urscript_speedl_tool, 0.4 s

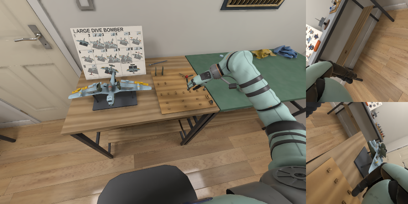R 207 388 378, -12 96 24, -98 -8 -17, 8, tips 13 25 104, 13 55 105, 6 37 62. L -560 435 -103, 5 98 -21, 100 -5 3, 81, tips 13 10 103, 18 -89 104, 3 -90 105. Base. Camera 1338, 2 80 60, 100 -3 0

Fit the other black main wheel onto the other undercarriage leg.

speedl(in_tool([0.043, -0.227, 0.010, -0.01, -0.01, 0.00]), a=5) # right
rq_move(227) # right
set_thumb([0.000, 0.000, 0.000]) # right
set_index([0.000, 0.000, 0.000]) # right
set_middle([0.000, 0.000, 0.000]) # right
speedl(in_tool([0.000, 0.000, 0.000, 0.00, 0.00, 0.00]), a=5) # left
rq_move(0) # left
set_thumb([0.000, 0.000, 0.000]) # left
set_index([0.000, 0.000, 0.000]) # left
set_middle([0.000, 0.000, 0.000]) # left
set_base([0.000, 0.000, 0.000])
